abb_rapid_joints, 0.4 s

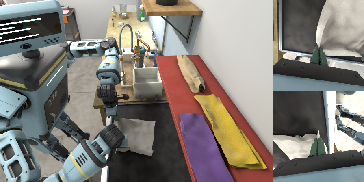R joints 71 46 -48 102 -94 98 -51, 463 -222 41, -6 33 -94, -99 -16 1, 2. L joints 115 2 -104 93 90 -77 98, 432 -57 41, 16 2 -99, 13 -99 0, 2. Torso joints 485. Base. Camera 590 -599 746, -6 74 -67, 100 9 0
T_ROB_R: MoveAbsJ [70.9,45.9,-47.6,102.5,-93.9,98.1,-51.0], vmax, fine, tool0;
T_ROB_R: g_MoveTo 2.1;
T_ROB_L: MoveAbsJ [115.4,2.4,-104.4,93.4,89.9,-76.8,98.0], vmax, fine, tool0;
T_ROB_L: g_MoveTo 2.2;
Set_torso [484.9];
Set_base [0.0,0.0,0.0];

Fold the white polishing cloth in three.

T_ROB_R: MoveAbsJ [68.9,48.6,-46.8,107.2,-92.8,97.5,-49.0], vmax, fine, tool0;
T_ROB_R: g_MoveTo 4.2;
T_ROB_L: MoveAbsJ [115.7,1.9,-104.0,98.0,89.2,-77.4,104.0], vmax, fine, tool0;
T_ROB_L: g_MoveTo 4.1;
